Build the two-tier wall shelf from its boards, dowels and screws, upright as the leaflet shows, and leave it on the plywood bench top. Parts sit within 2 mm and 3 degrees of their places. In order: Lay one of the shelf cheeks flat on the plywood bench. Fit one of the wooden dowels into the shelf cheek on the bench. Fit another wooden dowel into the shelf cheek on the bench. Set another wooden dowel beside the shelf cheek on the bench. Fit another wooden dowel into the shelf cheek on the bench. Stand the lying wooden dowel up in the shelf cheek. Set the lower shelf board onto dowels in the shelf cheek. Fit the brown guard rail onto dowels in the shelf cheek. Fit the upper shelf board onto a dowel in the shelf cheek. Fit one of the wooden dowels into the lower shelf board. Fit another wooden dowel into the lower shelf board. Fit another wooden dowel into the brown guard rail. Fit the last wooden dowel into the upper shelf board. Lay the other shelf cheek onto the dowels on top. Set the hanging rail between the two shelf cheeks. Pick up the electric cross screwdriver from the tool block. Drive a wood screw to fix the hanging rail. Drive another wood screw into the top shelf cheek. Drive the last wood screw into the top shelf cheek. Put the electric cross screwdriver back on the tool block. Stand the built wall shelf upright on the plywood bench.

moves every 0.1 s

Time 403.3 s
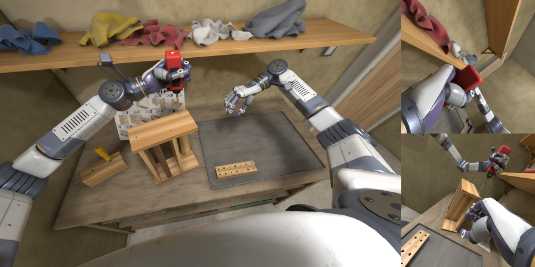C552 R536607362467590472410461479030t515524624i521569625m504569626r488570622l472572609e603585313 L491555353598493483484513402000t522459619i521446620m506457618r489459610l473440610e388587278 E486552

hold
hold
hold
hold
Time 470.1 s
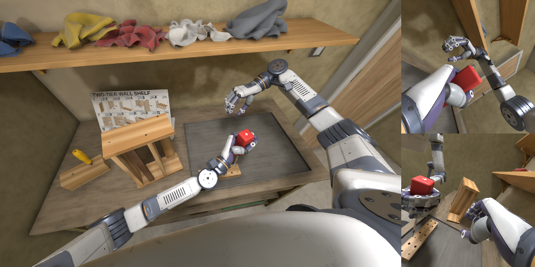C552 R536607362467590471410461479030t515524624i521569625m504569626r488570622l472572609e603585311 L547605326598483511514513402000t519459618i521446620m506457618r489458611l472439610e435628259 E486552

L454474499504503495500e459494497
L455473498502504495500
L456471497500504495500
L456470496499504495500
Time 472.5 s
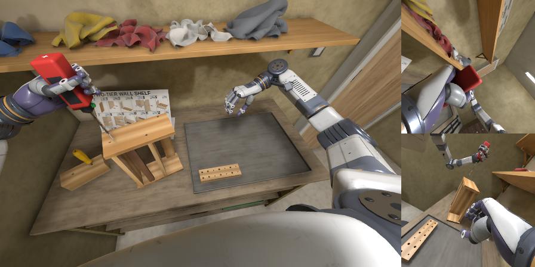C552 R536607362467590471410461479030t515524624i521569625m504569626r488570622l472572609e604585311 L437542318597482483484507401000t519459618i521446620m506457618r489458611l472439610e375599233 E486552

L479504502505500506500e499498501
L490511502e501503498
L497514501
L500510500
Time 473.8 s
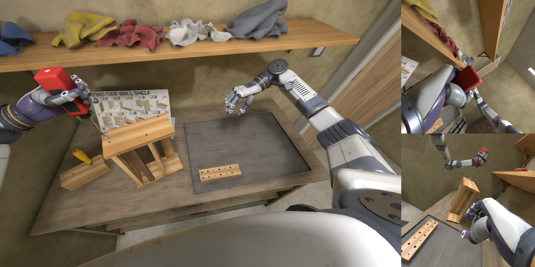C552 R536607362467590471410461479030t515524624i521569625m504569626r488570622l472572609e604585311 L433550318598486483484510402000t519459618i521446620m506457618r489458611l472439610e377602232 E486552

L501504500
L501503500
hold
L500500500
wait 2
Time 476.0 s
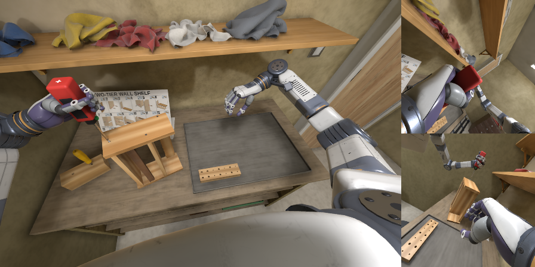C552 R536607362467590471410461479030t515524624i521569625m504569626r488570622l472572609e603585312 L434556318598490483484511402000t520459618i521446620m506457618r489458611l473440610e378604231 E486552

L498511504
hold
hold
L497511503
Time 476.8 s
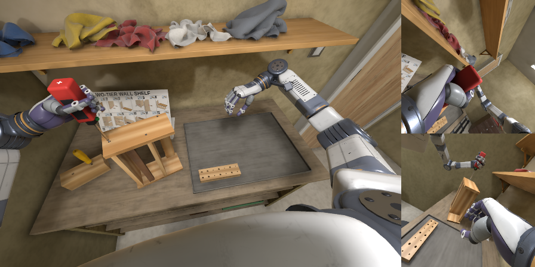C552 R536607362467590471410461479030t515524624i521569625m504569626r488570622l472572609e603585312 L434557319598489483484511402000t520459618i521446620m506457618r489458611l473440610e378605231 E486552

L498510503
hold
hold
hold
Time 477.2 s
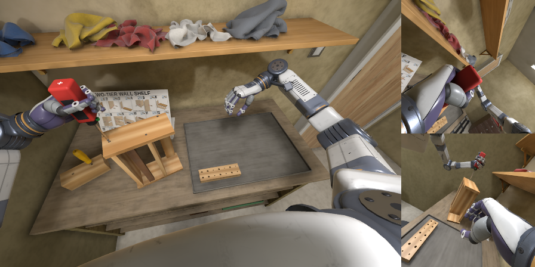C552 R536607362467590471410461479030t515524624i521569625m504569626r488570622l472572609e603585312 L434557319598489483484511402000t520459618i521446620m506457618r489458611l473440610e378605230 E486552

hold
L498510503
hold
L499510502
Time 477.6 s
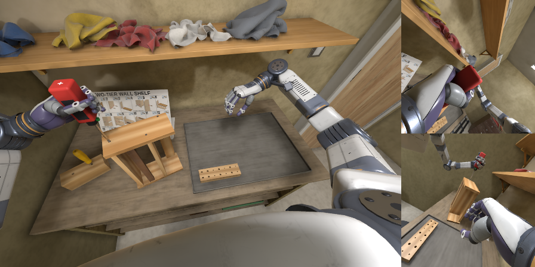C552 R536607362467590471410461479030t515524624i521569625m504569626r488570622l472572609e603585312 L434557319598489483484511402000t520459618i521446620m506457618r489458611l473440610e378605230 E486552

hold
L498510503
L498510503
L498511503
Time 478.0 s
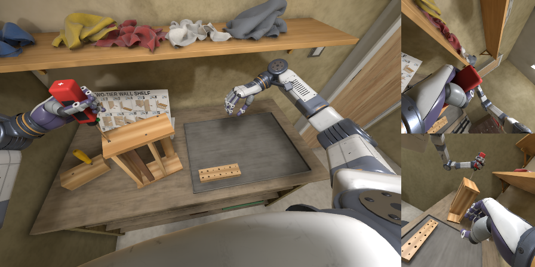C552 R536607362467590471410461479030t515524624i521569625m504569626r488570622l472572609e603585312 L434557319598489483485511402000t520459618i521446620m506457618r489458611l473440610e378605230 E486552

hold
L498511503
hold
L498511503
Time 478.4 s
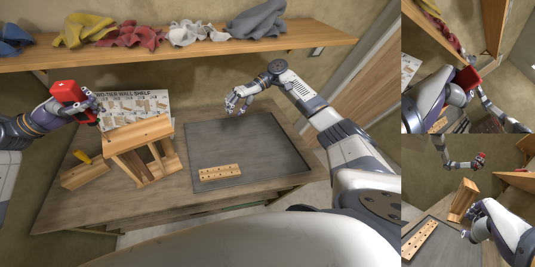C552 R536607362467590471410461479030t515524624i521569625m504569626r488570622l472572609e603585312 L434558319598489484485511402000t520459618i521446620m506457618r489458611l473440610e378605230 E486552

hold
L498511503
L498511503
L498511503
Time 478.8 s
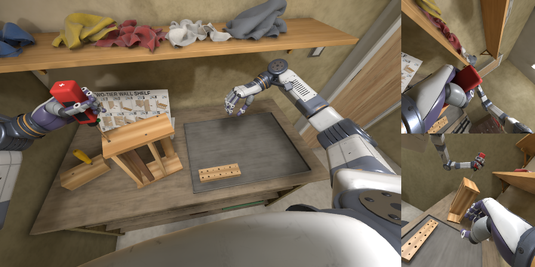C552 R536607362467590471410461479030t515524624i521569625m504569626r488570622l472572609e603585312 L434558319598489484485511402000t520459618i521446620m506457618r489458611l473440610e378605230 E486552

L498511503
L498512503
hold
hold
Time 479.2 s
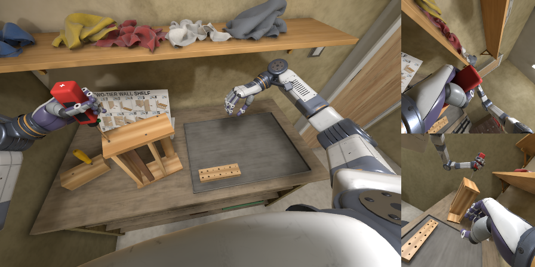C552 R536607362467590471410461479030t515524624i521569625m504569626r488570622l472572609e603585312 L434558319598490484485511402000t520459618i521446620m506457618r489458611l473440610e379606230 E486552

L498512503
hold
L498512503
hold
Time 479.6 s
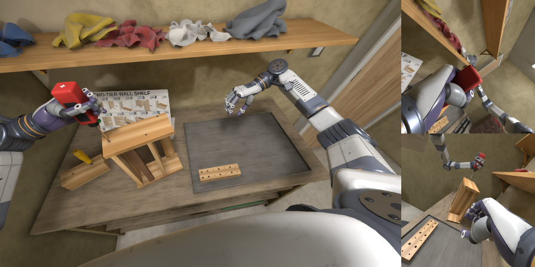C552 R536607362467590471410461479030t515524624i521569625m504569626r488570622l472572609e603585312 L434559319598490484485511402000t520459618i521446620m506457618r489458611l473440610e379606230 E486552

hold
hold
hold
hold
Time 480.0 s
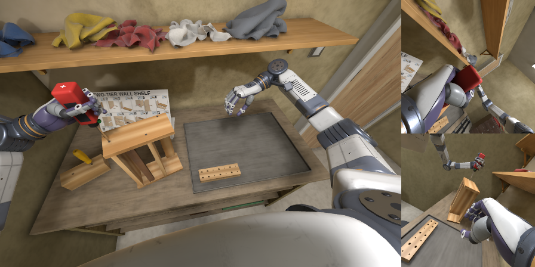C552 R536607362467590471410461479030t515524624i521569625m504569626r488570622l472572609e603585312 L434559319598490484485511402000t520459618i521446620m506457618r489458611l473440610e379606230 E486552

hold
hold
hold
hold
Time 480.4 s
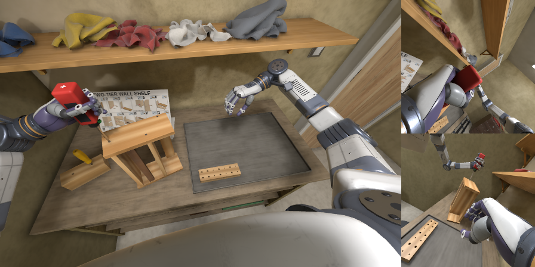C552 R536607362467590471410461479030t515524624i521569625m504569626r488570622l472572609e603585312 L434559319598490484485511402000t520459618i521446620m506457618r489458611l473440610e379606230 E486552

hold
hold
hold
hold
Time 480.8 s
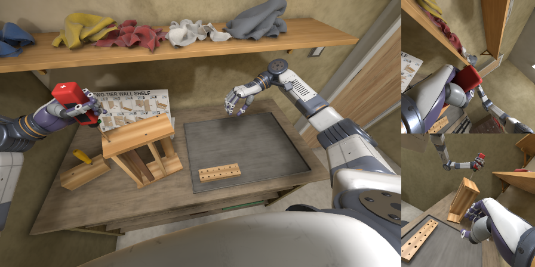C552 R536607362467590471410461479030t515524624i521569625m504569626r488570622l472572609e603585312 L434559319598489484485511402000t520459618i521446620m506457618r489458611l473440610e379606229 E486552

hold
hold
hold
hold
hold
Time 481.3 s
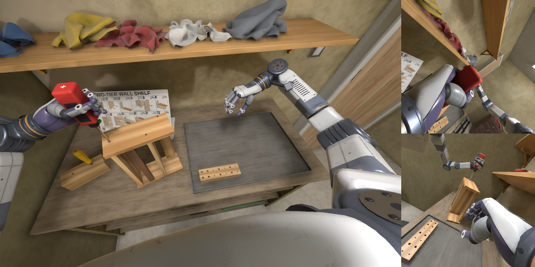C552 R536607362467590471410461479030t515524624i521569625m504569626r488570622l472572609e603585312 L434559319598489484485511402000t520459618i521446620m506457618r489458611l473440610e379606229 E486552

hold
hold
R490503497503500499500t500499501i500502500m500501500r500502500l500502500 L497499502
R480507491508501499500 L495487502
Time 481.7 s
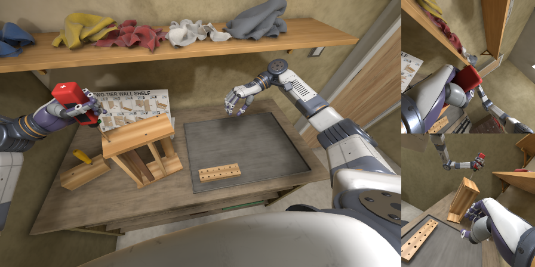C552 R535607362467591473410461479031t515524624i521570625m504570626r488570622l472572609e603585311 L434559319598490484485510402000t520459618i521446620m506457618r489458611l472440610e379606229 E486552

R469511484513502498500t500499500i500501500l500501500 L493471501499499497500e491488504
R463513478516502497500 L492462500500494498500e487482500
R461515473518502498500 L489474499500489498500e490487488
R461517472518503499500 L485495500500484498500e496497475
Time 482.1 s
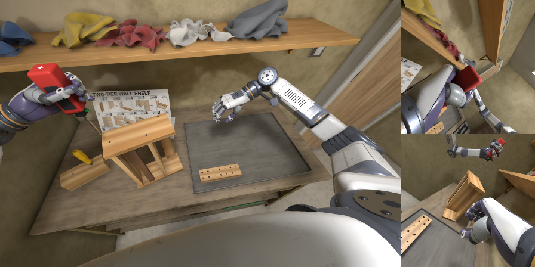C552 R521613354470595493408470474033t515523624i521571625m504570626r488571622l472573609e607588305 L431547319599486491493510401000t519459618i521446620m506457618r489458611l472440610e375600228 E486552

R461520473518503499500 L481509502499482497500e501503468
R461521474518502499500 L480512503499481497500e503503468
R462522474519502500500 L480514503500481498500e504503468
R465521473519501501500 L480515501500481498500e505503469
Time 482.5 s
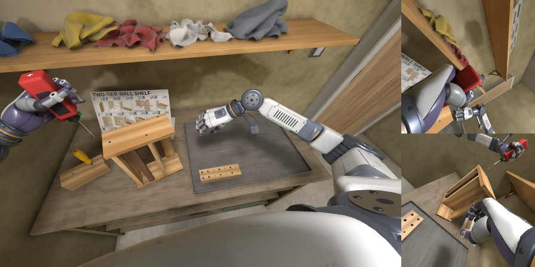C552 R506622344472594519407479470033t515523624i521571625m504570626r488571622l472573609e608593301 L422552321597482518520509402000t519459618i521446620m506457618r489458611l472440610e377602215 E486552

R468520473518500502500 L480516500499481498500e506502470
R469520474518500503500 L479517499499481498500e507501471
R470519476518500503500 L477518498500482498500e507501471
R471518477518499504500 L475520498499481498500e507500473
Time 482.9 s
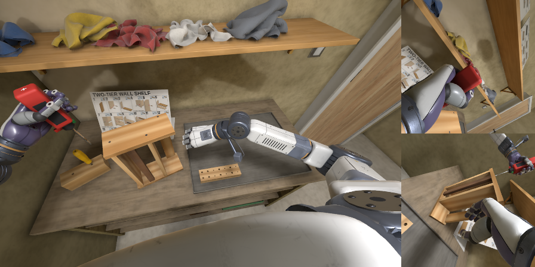C552 R492629334469585542408484466033t515523624i521571625m504570626r488571622l472573609e604601298 L412559322588479543546507411000t519459618i521446620m506457618r489458611l472440610e379603203 E486552

R474517480518498504500 L474521498499481498500e508499474
R476516481518497504500 L473522497499481498500e508497476
R477514481518497504500 L472524496499482499500e507496478
R477514483518497505500 L471525495499481499500
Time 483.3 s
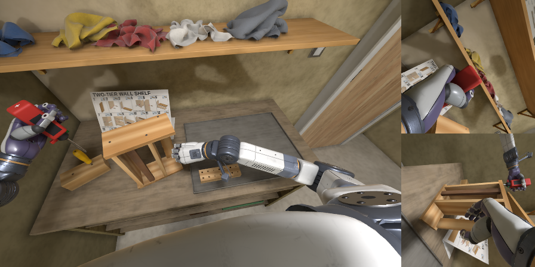C552 R481635327463570561410488459033t515523624i521571625m504570626r488571622l472573609e599612290 L400568322572477565568504427000t519459618i521446620m506457618r489458611l472440610e383603193 E486552

R478513485518496505500 L469527495499481499500
R479513486517496505500 L467528495498481499500
R480511487517496506500 L465530496498481499500
R480510487517495506500 L465531496498481499500
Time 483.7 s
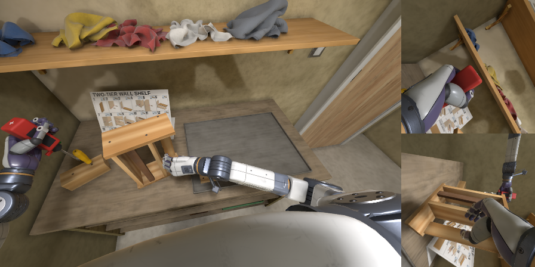C552 R472639321454550574413492451033t515523624i521571625m504570626r488571622l472573609e594621280 L386580320551477583585502448000t519459618i521446620m506457618r489458611l472440610e387603187 E486552

R481509488517495506500 L464531496498481500500
R482509489516495506500 L464530497498481501500
R482509489516495506500 L464529499498481501500
R483508490516495506500 L465528502497481502500
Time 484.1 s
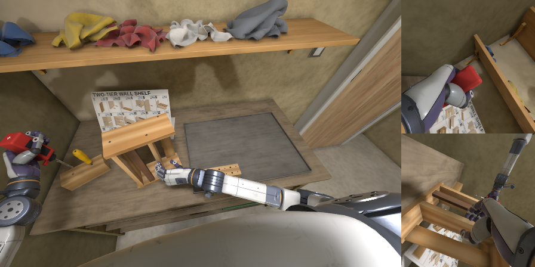C552 R463642317445527579417498444033t515523624i521571625m504570626r488571622l472573609e589626274 L370593319527479594596501473000t519459618i521446620m506457618r489458611l472440610e391608188 E486552

R489505494510496504500 L467526504497481502500
R496502498 L468525506497481503500
R500500500 L470522509497481503500
L473519511497482503500
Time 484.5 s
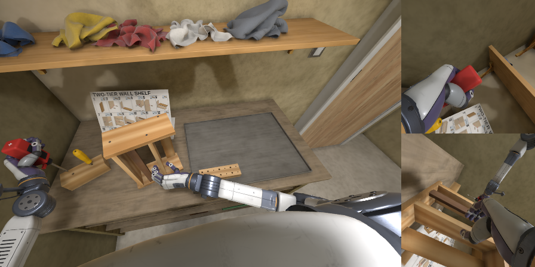C552 R460643315442518579419500441033t515523624i521571625m504570626r488571622l472573609e587627272 L355603322502483599600505499000t519459618i521446620m506457618r489458611l472440610e393613195 E486552

L474519512497481504500
L476519513497482504500
L482522511497486503500
L489524508498491502500e508510521
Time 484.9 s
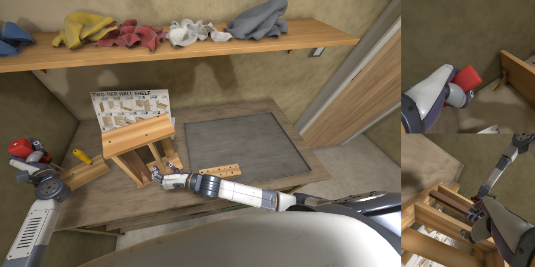C552 R460643315442518579419500441033t515523624i521571625m504570626r488571622l472573609e587627272 L344612327479486597597510523000t519459618i521446620m506457618r489458611l472440610e397621208 E486552

L495525503499495501500e505506512
L498521501
L500513500
L501505500499500499500
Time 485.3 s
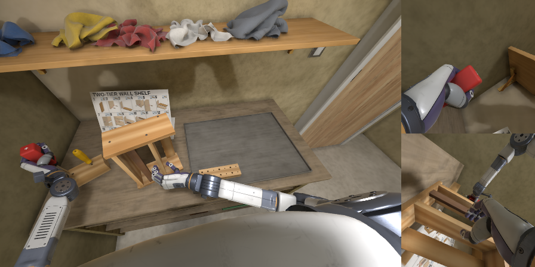C552 R460643315442518579419500441033t515523624i521571625m504570626r488571622l472573609e587627272 L343620328475486596596512527000t519459618i521446620m506457618r489458611l472440610e399622212 E486552

hold
hold
hold
R497501505501500501500 L501500500
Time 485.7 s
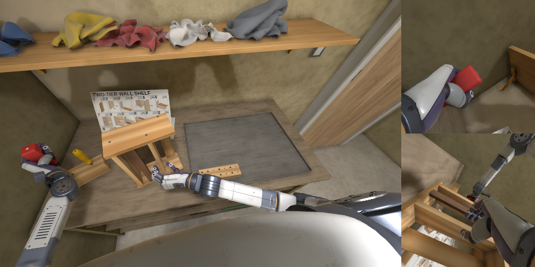C552 R460643315442518579419500441033t515523624i521571625m504570626r488571622l472573609e587627272 L343621328475487596596511527000t519459618i521446620m506457618r489458611l472440610e399623211 E486552

R494501511503500502500 L501501501
R489501518505500503500 L501504502
R487502523505500504500 L501506501
R486502524505500504500 L500507500
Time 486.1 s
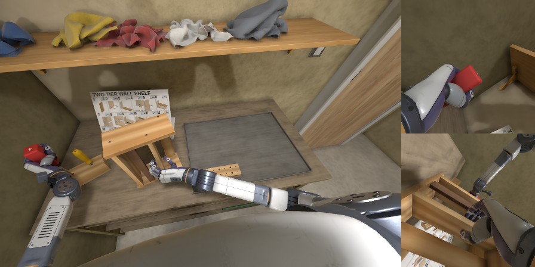C552 R456643323441510580419500441033t515523624i521571625m504570626r488571622l472573609e583628276 L343623328475487596596511527000t519459618i521446620m506457618r489458611l472440610e400623212 E486552

R487502522505500503500 L500506499
R489501519505500503500 L500506499
R492500514504500503500 L501505500
R496500508 L501503500
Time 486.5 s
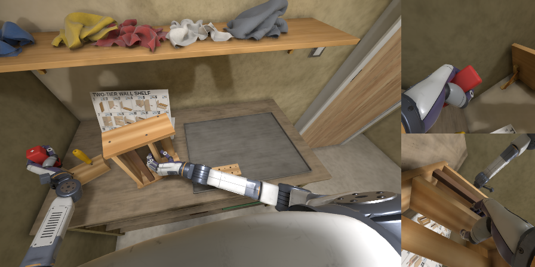C552 R451644330441503580420500441033t515523624i521571625m504570626r488571622l472573609e577628280 L343625328475487596596511527000t519459618i521446620m506457618r489458611l472440610e400623212 E486552

hold
R500500500
hold
L500499500
R499500503 L500504500
R496500508502500501500 L500511500
